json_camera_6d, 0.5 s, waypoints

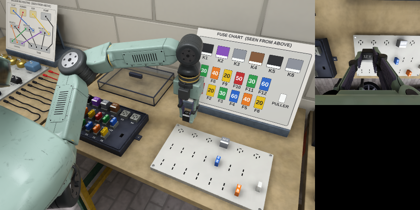R 104 31 819, 6 75 65, 89 26 -38, 27. Base. Camera 675, -5 -75 -65
{"arm": {"position": [0.104, 0.031, 0.819], "rotation": [0.454, -0.603, 0.656, 0.889, 0.259, -0.378], "gripper": 0.027}, "base": [0.000, 0.000, 0.000]}

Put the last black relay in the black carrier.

{"arm": {"position": [-0.078, -0.013, 0.887], "rotation": [0.455, -0.597, 0.660, 0.889, 0.262, -0.375], "gripper": 0.000}, "base": [0.000, 0.000, 0.000]}
